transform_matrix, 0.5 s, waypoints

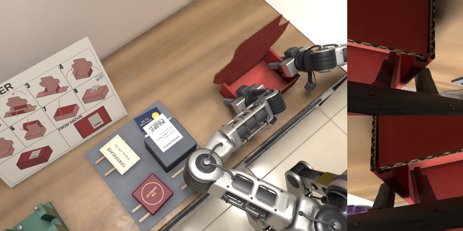R 491 -121 39, 58 3 -81, -5 100 0, 30. L 478 91 38, 59 3 -81, -5 100 0, 30. Camera 201 541 1059, 31 -23 -92, -59 -81 1
right matrix: -0.813 -0.049 0.580 0.491 -0.041 0.999 0.028 -0.121 -0.581 -0.001 -0.814 0.039; gripper: 0.030
left matrix: -0.808 -0.049 0.586 0.478 -0.040 0.999 0.029 0.091 -0.587 0.000 -0.809 0.038; gripper: 0.030

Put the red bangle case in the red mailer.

right matrix: -0.922 -0.093 0.377 0.442 -0.045 0.990 0.133 -0.147 -0.385 0.106 -0.917 0.118; gripper: 0.050
left matrix: -0.952 -0.046 0.303 0.439 -0.042 0.999 0.021 0.115 -0.304 0.007 -0.953 0.113; gripper: 0.061
